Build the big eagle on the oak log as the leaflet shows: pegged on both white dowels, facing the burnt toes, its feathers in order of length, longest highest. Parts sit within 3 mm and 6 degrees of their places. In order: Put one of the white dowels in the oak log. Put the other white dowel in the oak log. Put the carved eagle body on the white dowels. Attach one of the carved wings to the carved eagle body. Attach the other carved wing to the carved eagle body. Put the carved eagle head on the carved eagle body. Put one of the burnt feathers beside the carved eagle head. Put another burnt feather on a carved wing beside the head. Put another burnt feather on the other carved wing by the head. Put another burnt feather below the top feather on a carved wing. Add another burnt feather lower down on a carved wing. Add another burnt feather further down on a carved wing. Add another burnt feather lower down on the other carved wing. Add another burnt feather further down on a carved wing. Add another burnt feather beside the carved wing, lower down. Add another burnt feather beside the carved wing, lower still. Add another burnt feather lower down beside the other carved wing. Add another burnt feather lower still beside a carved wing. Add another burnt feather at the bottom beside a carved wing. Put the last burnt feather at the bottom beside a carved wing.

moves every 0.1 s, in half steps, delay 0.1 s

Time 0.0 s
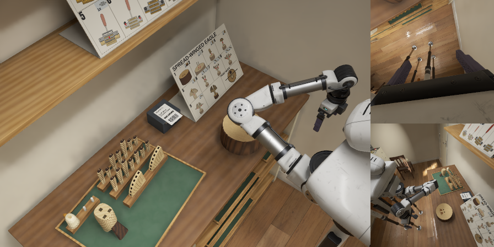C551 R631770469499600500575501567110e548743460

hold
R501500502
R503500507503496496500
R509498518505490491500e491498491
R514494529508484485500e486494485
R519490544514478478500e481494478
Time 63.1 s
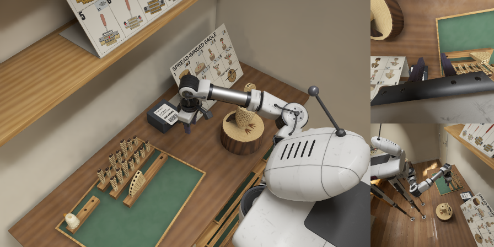C551 R497781467502600504471504405040e581738449

R386550428498410496500
R386548428498410496500
R387548430498410496500
R390546433498412496500
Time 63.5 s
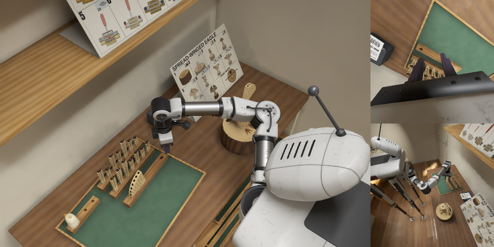C551 R473791452502600505535503406040e558744455

R399544437500420496500
R417540447499434498500
R439538460499452498500
R461534474500468500500
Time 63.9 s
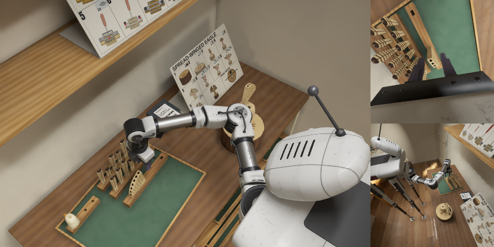C551 R452801439503600505580501440040e539748455

R476530487500482500500
R488524494500492500500
R497516499
R500508500
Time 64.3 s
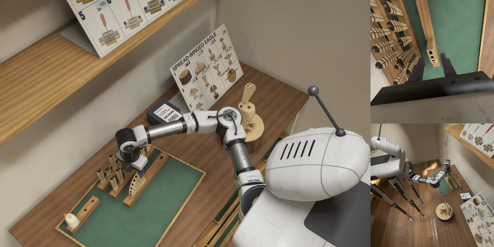C551 R449806437503600506585501448040e535751455

hold
hold
R498518501
R498534501498500501500
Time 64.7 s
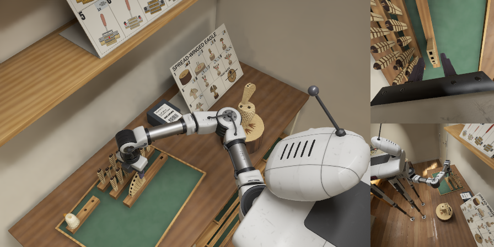C551 R449807437503600506585501447040e535752455

R498546501
R498544501
R500536500
R500524500
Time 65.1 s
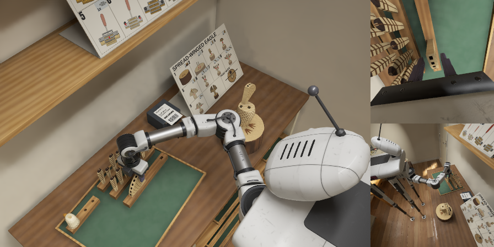C551 R449816437502600505585501448040e535756456

R500512500
hold
hold
hold
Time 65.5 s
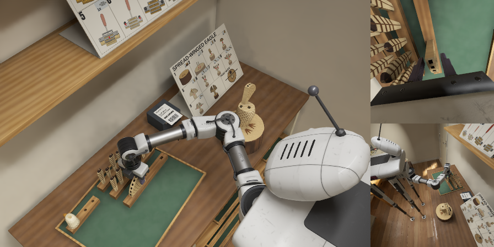C551 R449818437502600505585501448040e535757456

R500498500500500500460
hold
hold
hold
hold
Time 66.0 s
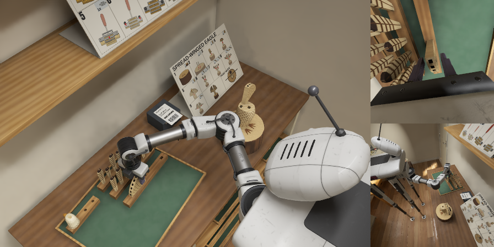C551 R449818437502600505585501448028e535757456

hold
hold
hold
R500496500
R500484500
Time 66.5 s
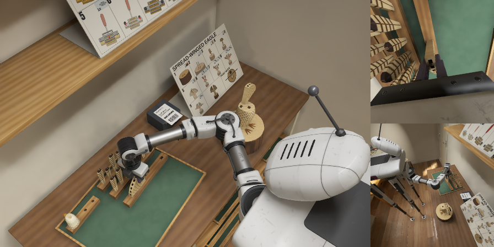C551 R449818437502600505585501448016e535757456

R499468498
R501452497
R513444505e513480500
R535444517
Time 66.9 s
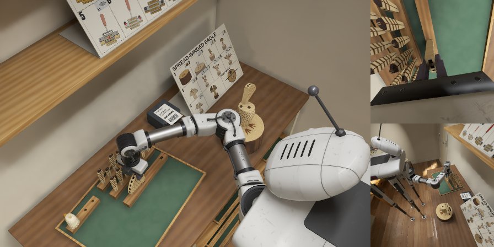C551 R450809437502600505585501448016e536753455

R559442532
R585440544498502501500
R603438553
R611438556e615462490
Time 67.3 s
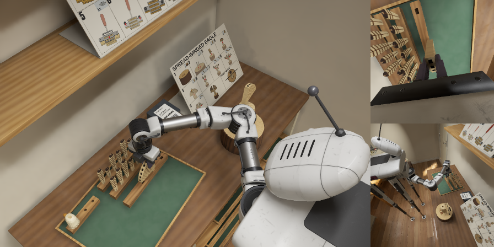C551 R466797446501600505584502446016e554748456

R612436558497500499500e616448478
R612436559497502499500e612456471
R614436559
R614436559498502501500e600470459
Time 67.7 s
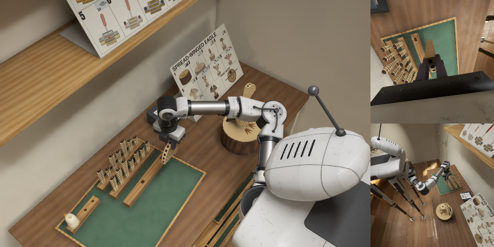C551 R489784458501600504584501446016e578740451

R612436559e594458451
R613438561498502501500e583468452
R613440561e572484457
R614442563497502499500e561490460
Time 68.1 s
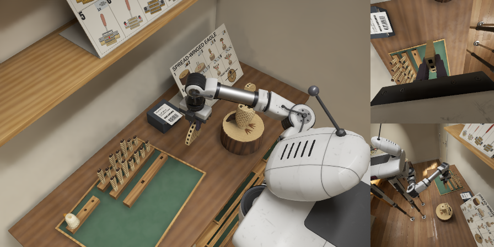C551 R516769472500600502583502445016e596734441

R612444564e550484461
R612444564497502499500e542464453
R611448565e532468460
R608450564e522480472
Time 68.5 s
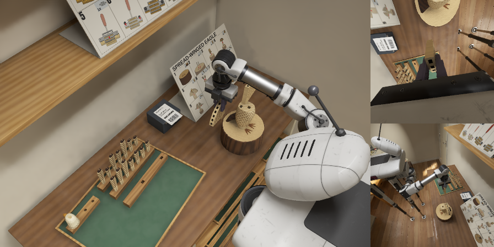C551 R539758486500600501583501444016e605729432

R594458557500502500500e513490485
R578468547
R559486536499502498500
R539504526
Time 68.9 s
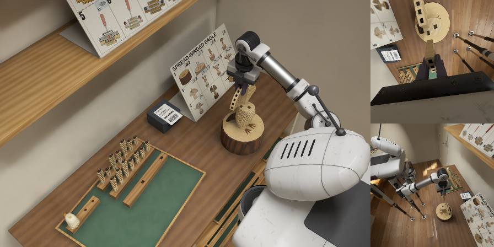C551 R553752494500600500582500443016e607728430

R521516517
R510518506
R503514501
hold
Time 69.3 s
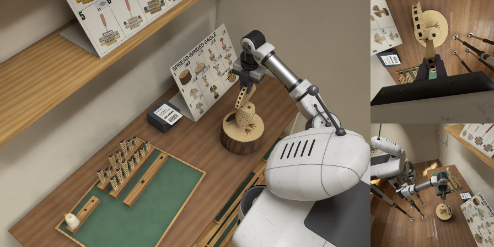C551 R556755496501600500582500443016e608729430

hold
hold
R491518504
R482534509499500503500
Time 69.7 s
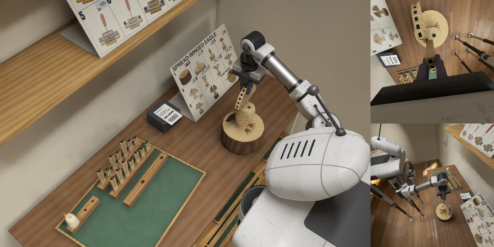C551 R556757497500600500582500443016e608730430

R480536509
R486526507
R493514503
hold
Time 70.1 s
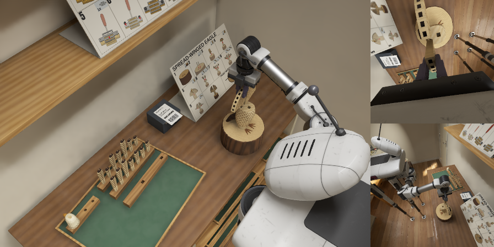C551 R553763498499600500582500443016e608733432

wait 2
R500500500
R500504500
R500506500
R500506500
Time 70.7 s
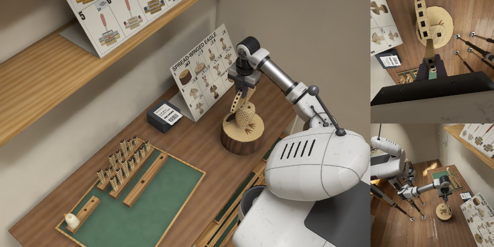C551 R553763498499600500582500443016e608733432

R500506500
R500506500
R500506500
R500506500
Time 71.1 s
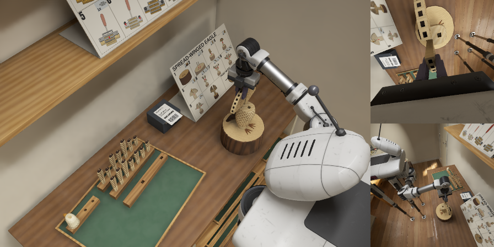C551 R553765498499600500582500443016e608734432

R500506500
R500508500
R500510500
R500510500
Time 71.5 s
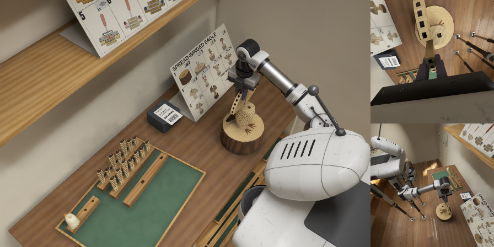C551 R553766498499600500582500443016e609735432

R500510500
R498510501e502492495
R498510501e502486490
R500510500e502484490
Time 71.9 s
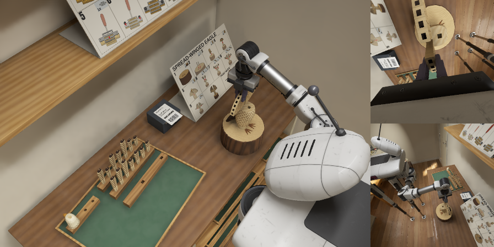C551 R553768498500600500582500443016e609734431

R500510500501500502500e504494494
R500508500e503498496
R498508501
hold
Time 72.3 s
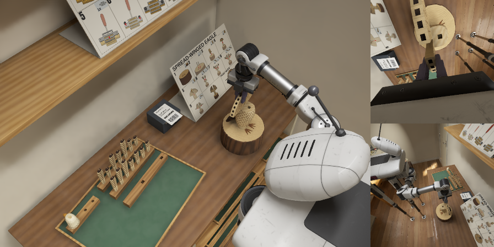C551 R553770498499600500582501443016e609733430

R500500500
hold
hold
hold
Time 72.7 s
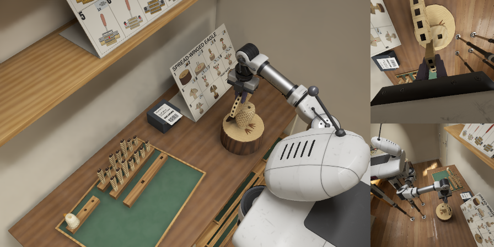C551 R553770498499600500582501443016e609733430

R498500501
hold
R498500501500500500540
R498500501500500500540
R500500500500500500540
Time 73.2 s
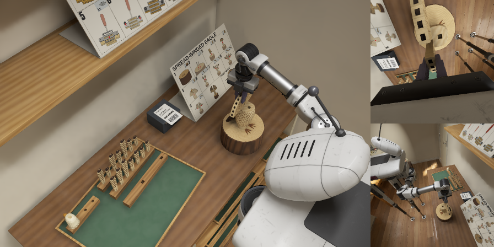C551 R553770498499600500582500442016e609733431

R500500500501500502540
R501500502501500502540
R501500502500500500529
hold
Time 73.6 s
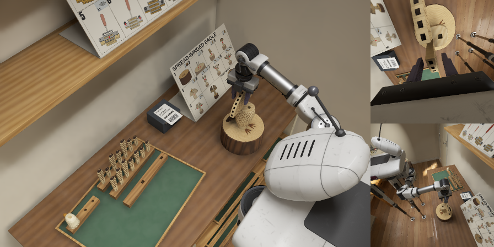C551 R553770498499600500582501442059e609733431

hold
R500496500
R499486498
R499472498
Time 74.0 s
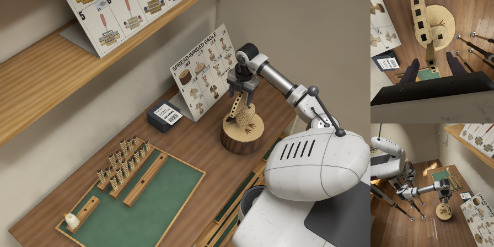C551 R553769498499600500582501442067e609732431

R500456500
R496450497500498500500
R481460487500494500500
R460478472500488500500
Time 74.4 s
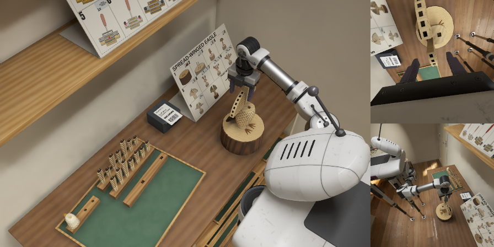C551 R552761498499600500582501443067e606728430

R435498456500480500500
R414514446501474502500
R394526435501470502500
R383534427500466500500
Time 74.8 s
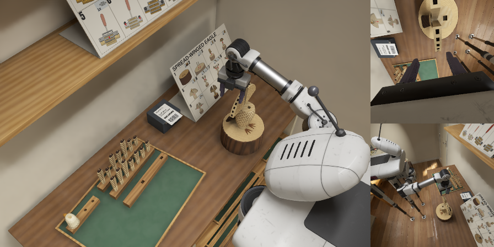C551 R534762487499600501591502459067e604728433

R377536423500466500500
R378538425500466500500e447502537
R378538425500464500500e437502539
R378538425500464500500e426502540
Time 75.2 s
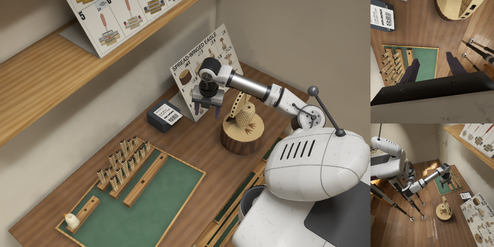C551 R509769471499600501599501483067e593729440

R376538426500466500500
R377538428501466502500
R377538428499464503500
R377538428498466501500
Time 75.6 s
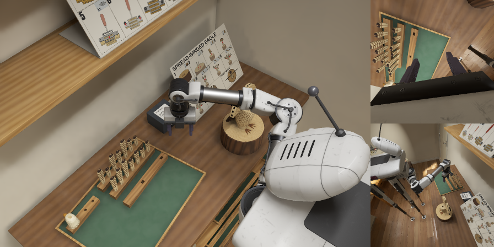C551 R486776457499600501600501505067e573731449

R376540426500466500500
R376540426501466502500
R376540426501464502500
R377540428501466502500
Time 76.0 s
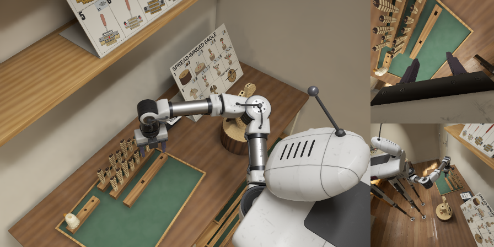C551 R461785441499600500595501530067e547734452

R377542428498466501500
R377542428498466501500
R377540428501464502500
R377540428501466502500
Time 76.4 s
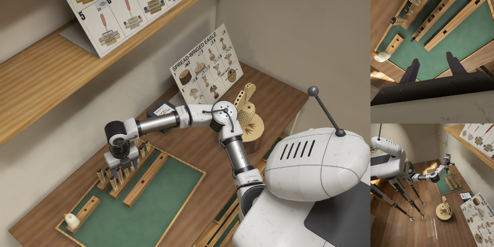C551 R435793426500600500585501553067e520739448

R376540426501466502500
R377540428499466503500
R378540430499466503500
R388540436500468500500
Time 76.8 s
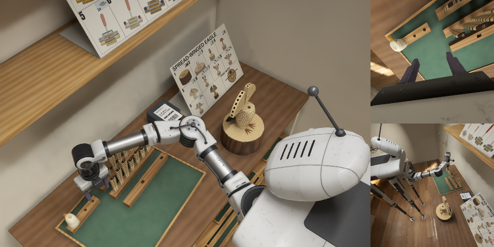C551 R410802410499600499569501572067e494746434

R405538445501474502500
R427536457501480502500
R448532474499486503500
R466530485499490503500
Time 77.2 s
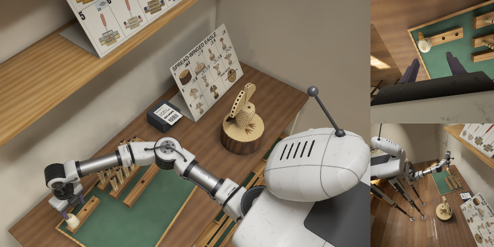C551 R392810399500600500555500584067e479752419

R485526496
R496520500
hold
hold
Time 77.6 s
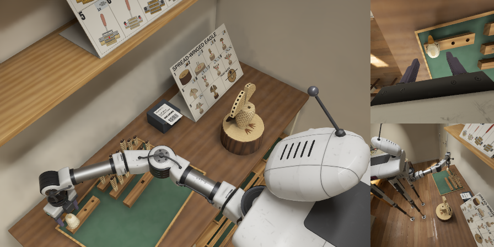C551 R389814398499600499552501585067e478755417

hold
hold
R497518504502500499500
R497538508
R496552506501502497500
